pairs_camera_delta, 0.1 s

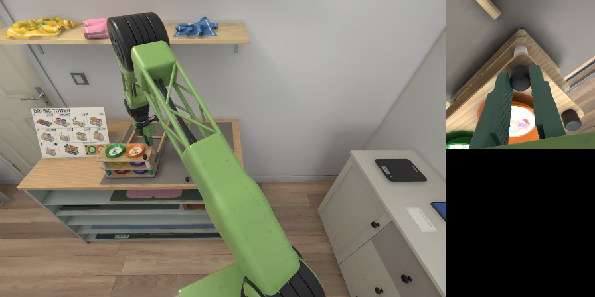R -400 -24 1112, 0 72 69, 88 34 -35, 21. Base. Camera 921, 0 -72 -69

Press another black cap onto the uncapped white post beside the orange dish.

position x=+0 y=+1 z=+1 grip=-10 | base forward=+0 left=+0 turn_left=+0.0
